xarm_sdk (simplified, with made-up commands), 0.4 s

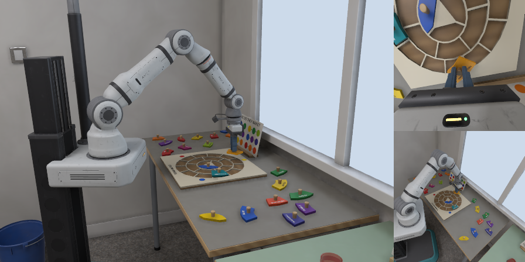R 556 296 74, 0 -1 -100, -24 97 -1, 13. Base. Camera 482 -1238 575, -6 96 -26, 100 6 -2
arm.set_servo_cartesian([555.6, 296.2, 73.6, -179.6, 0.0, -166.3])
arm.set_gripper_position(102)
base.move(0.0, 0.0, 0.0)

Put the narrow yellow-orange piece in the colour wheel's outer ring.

arm.set_servo_cartesian([526.2, 337.2, 49.2, -179.5, -0.1, -175.9])
arm.set_gripper_position(0)
